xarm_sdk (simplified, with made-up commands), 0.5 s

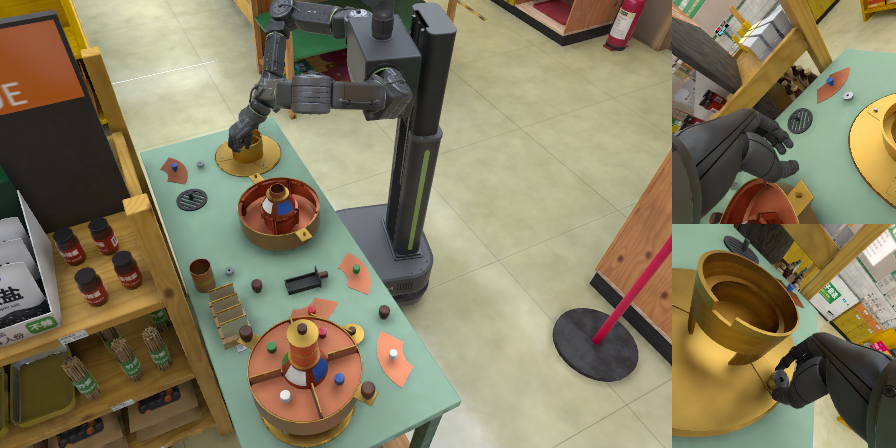R 481 -139 29, 1 -1 -100, 98 18 1, 9, tips 7 24 104, 18 53 106, 5 38 58, -8 34 52, -18 35 47. L 507 120 174, 0 0 -100, -98 -20 0, 16, tips 13 -25 105, 20 -54 105, 5 -53 105, -9 -34 56, -18 -33 50. Base. Camera 453 1388 1170, -13 -66 -74, -98 18 1
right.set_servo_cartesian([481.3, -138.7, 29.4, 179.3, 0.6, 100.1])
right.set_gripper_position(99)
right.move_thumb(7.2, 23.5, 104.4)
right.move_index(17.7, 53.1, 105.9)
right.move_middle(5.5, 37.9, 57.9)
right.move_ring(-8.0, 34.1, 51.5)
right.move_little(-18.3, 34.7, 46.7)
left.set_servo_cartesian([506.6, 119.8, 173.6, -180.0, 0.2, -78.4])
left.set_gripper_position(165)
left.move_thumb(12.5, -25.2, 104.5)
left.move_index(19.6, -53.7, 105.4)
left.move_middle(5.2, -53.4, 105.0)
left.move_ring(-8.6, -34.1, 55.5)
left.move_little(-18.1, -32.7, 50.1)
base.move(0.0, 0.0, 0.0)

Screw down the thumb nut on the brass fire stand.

right.set_servo_cartesian([480.9, -138.7, 29.4, 179.3, 0.6, 100.1])
right.set_gripper_position(163)
right.move_thumb(14.7, 19.0, 104.5)
right.move_index(12.4, 58.2, 105.9)
right.move_middle(5.5, 37.8, 57.5)
right.move_little(-18.1, 34.7, 46.3)
left.set_servo_cartesian([506.4, 119.8, 173.8, -180.0, 0.2, -78.4])
left.set_gripper_position(169)
left.move_thumb(12.3, -25.3, 104.5)
left.move_index(19.6, -54.2, 105.5)
left.move_middle(5.3, -53.8, 105.0)
left.move_ring(-8.7, -33.4, 54.9)
left.move_little(-17.5, -33.0, 49.2)
base.move(-0.1, 0.1, 0.0)
